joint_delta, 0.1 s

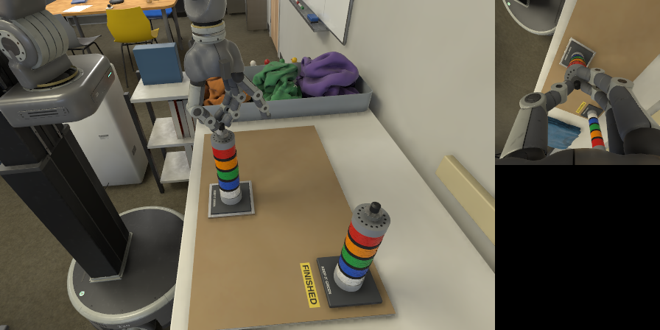R joints 19 19 -10 111 -11 59 -69, 497 -221 285, 0 0 -100, 92 39 0, 10, tips 0 -18 176, 30 7 176, 0 15 179, -30 100 174. Torso joints 844. Base. Camera 520 -766 626, 4 75 -67, 99 -10 -5

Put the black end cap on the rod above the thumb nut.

R500500500500500500500501t500498500i500502500m500502500r500499500 B500500500
